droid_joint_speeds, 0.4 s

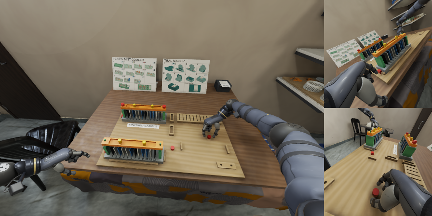R joints 63 48 -80 44 126 -88 -78, 505 -374 838, -42 13 -90, 29 96 0, 25, tips 15 19 124, 15 74 125, 6 43 74, -10 40 66, -21 39 60. L joints 3 78 -29 101 138 -38 -66, 436 315 882, 2 -43 -90, -69 65 -32, 47, tips 15 -4 124, 15 -88 126, 6 -43 74, -10 -40 66, -22 -39 59. Torso joints 718. Base. Head -10 41. Camera 133 -15 1438, 74 -13 -66, -18 -98 0

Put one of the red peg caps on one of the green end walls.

[-0.01, 0.00, 0.00, -0.01, 0.00, 0.00, -0.01, 0.82, 0.000, 0.020, 0.000, 0.000, -0.020, 0.000, 0.000, 0.000, 0.000, 0.000, 0.000, 0.000, 0.000, 0.000, 0.000, 0.00, 0.00, 0.00, 0.00, 0.00, 0.00, 0.00, 0.51, 0.000, 0.000, 0.000, 0.000, 0.000, 0.000, 0.000, 0.000, 0.000, 0.000, 0.000, 0.000, 0.000, 0.000, 0.000, 0.000, 0.000, 0.000, 0.000, 0.00, 0.00]
